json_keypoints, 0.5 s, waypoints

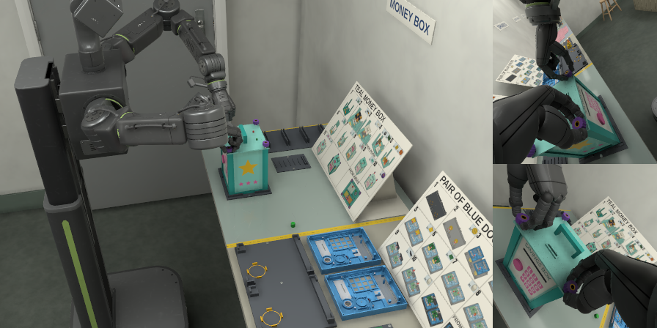R 413 -73 186, -1 0 -100, 95 30 -1, 13, tips 12 26 104, 20 53 105, 5 51 105, -8 33 51, -18 33 46. L 414 66 187, 0 2 -100, -21 98 2, 13, tips 13 -26 104, 21 -52 105, 6 -52 105, -8 -34 50, -18 -33 45. Base. Camera 198 -1426 1092, 16 80 -58, 98 -21 -2
{"right": {"points": [414.7, -72.9, 305.9, 397.5, -78.3, 186.2, 429.1, -68.4, 185.7], "thumb": [11.9, 26.4, 103.9], "index": [20.0, 52.7, 105.2], "middle": [4.6, 51.5, 104.6], "ring": [-8.5, 33.5, 50.8], "little": [-18.0, 33.3, 45.8]}, "left": {"points": [413.8, 64.0, 306.8, 410.1, 82.5, 187.1, 417.0, 50.3, 186.5], "thumb": [13.3, -26.1, 104.3], "index": [20.6, -51.6, 105.0], "middle": [5.7, -51.6, 105.3], "ring": [-8.1, -33.7, 50.2], "little": [-17.8, -33.3, 45.3]}, "base": [0.0, 0.0, 0.000]}

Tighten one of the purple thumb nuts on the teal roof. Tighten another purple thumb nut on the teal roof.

{"right": {"points": [414.1, -72.1, 307.4, 404.0, -71.4, 187.4, 424.0, -73.9, 187.4], "thumb": [14.4, 40.1, 99.5], "index": [18.5, 45.2, 102.9], "middle": [5.2, 45.9, 101.6], "ring": [-8.5, 34.0, 48.3], "little": [-18.2, 35.0, 42.6]}, "left": {"points": [413.5, 66.0, 308.8, 416.0, 76.4, 188.8, 411.2, 56.5, 188.8], "thumb": [13.3, -39.8, 99.7], "index": [19.0, -44.6, 102.5], "middle": [4.9, -44.2, 102.2], "ring": [-8.1, -34.7, 47.9], "little": [-17.9, -34.6, 43.3]}}
